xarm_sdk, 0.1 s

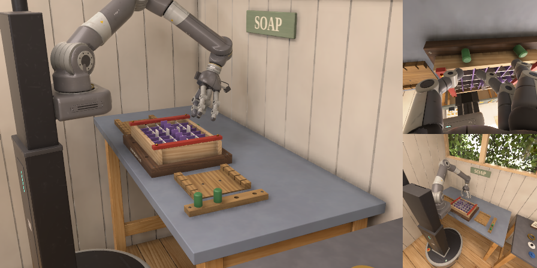R 512 -87 122, -49 -8 -87, -16 -97 18, 27, tips 0 -26 174, 30 98 175, 0 24 177, -30 98 174. Base. Camera -374 -1496 575, 51 80 -31, 84 -54 -2
arm.set_servo_cartesian([512.5, -87.0, 122.0, 168.5, 27.4, -15.0])
arm.set_gripper_position(153)
arm.move_thumb(0.0, -26.3, 174.4)
arm.move_index(30.3, 97.7, 174.5)
arm.move_middle(0.0, 24.4, 177.1)
arm.move_ring(-30.3, 98.2, 174.4)
base.move(0.0, 0.0, 0.0)

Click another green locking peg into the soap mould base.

arm.set_servo_cartesian([512.5, -86.9, 143.0, 168.5, 27.8, -15.0])
arm.set_gripper_position(174)
arm.move_thumb(0.0, -28.1, 175.3)
arm.move_index(30.3, 118.7, 162.5)
arm.move_middle(0.0, 26.0, 178.0)
arm.move_ring(-30.3, 114.2, 164.4)
